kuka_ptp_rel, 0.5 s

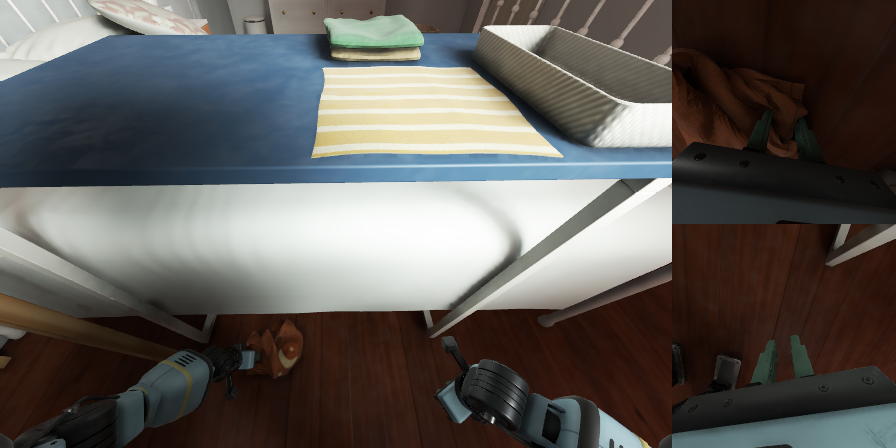R joints 36 48 -40 123 -156 80 22, 329 -263 272, 4 -1 -100, 49 -87 3, 20. L joints 66 25 -76 39 -120 16 -159, 433 299 21, 21 -13 -97, 0 99 -14, 32. Torso joints 68. Base. Head 0 52. Camera 308 0 933, 62 0 -78, 0 -100 0

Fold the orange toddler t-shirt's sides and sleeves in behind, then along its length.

L: PTP_REL {A1 0.00, A2 -0.21, A3 0.02, A4 0.03, A5 -0.56, A6 0.04, A7 0.54}
L: GRIP(25.9)
